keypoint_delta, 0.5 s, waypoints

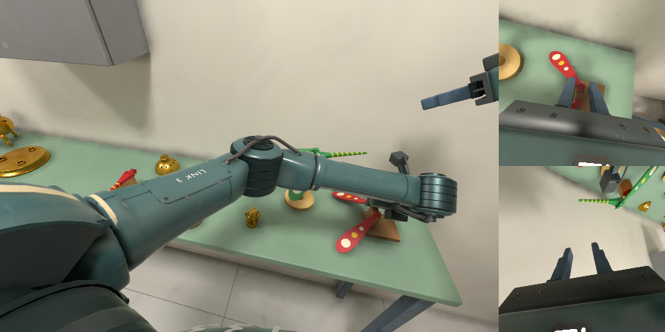R 366 173 408, -38 63 67, -87 -1 -49, 36. L 335 433 375, 14 78 61, 97 1 -24, 26. Base. Head 30 40. Camera 1296, 0 64 77, 100 0 0

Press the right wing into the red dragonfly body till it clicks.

R500500500 L500500500477501505524501494 B500500500
